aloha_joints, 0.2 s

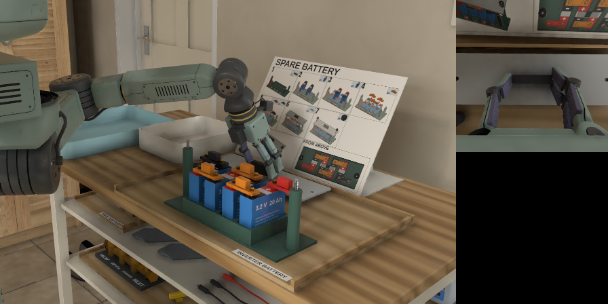R joints -54 93 79 110 105 84 -56, 795 -8 50, 44 0 -90, 0 -100 0, 69. Torso joints 605. Base. Camera -85 -820 471, 65 69 -31, 73 -68 2
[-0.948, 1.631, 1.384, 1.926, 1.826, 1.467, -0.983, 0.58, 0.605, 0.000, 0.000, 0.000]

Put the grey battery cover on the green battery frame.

[-0.942, 1.674, 1.330, 1.926, 1.770, 1.506, -0.990, 0.48, 0.605, 0.000, 0.000, 0.000]
